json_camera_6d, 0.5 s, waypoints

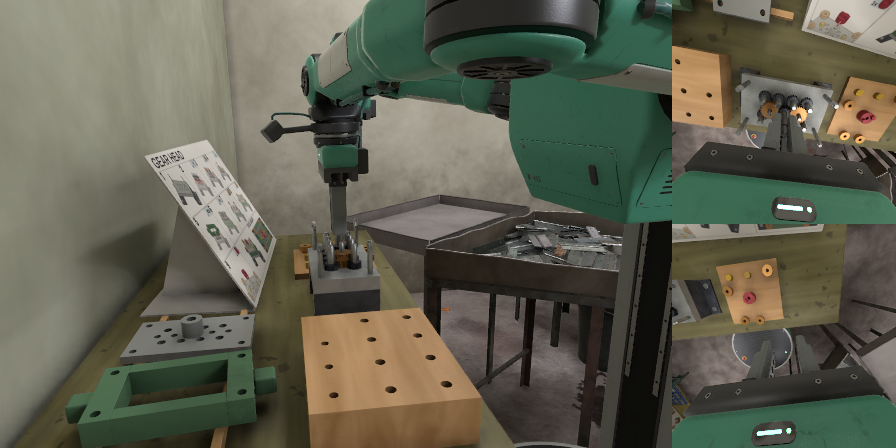R 38 -144 957, 3 97 23, -17 -23 96, 36. L 4 2 685, 4 97 24, -11 -24 97, 10. Camera 1141, -4 -97 -24
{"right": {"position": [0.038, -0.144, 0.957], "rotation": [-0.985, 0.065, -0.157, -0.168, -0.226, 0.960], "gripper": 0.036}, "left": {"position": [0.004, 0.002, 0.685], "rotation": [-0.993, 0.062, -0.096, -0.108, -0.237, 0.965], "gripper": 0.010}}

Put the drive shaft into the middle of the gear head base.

{"right": {"position": [0.038, -0.144, 0.957], "rotation": [-0.985, 0.065, -0.157, -0.168, -0.227, 0.959], "gripper": 0.036}, "left": {"position": [0.004, 0.005, 0.686], "rotation": [-0.993, 0.066, -0.095, -0.109, -0.244, 0.964], "gripper": 0.023}}
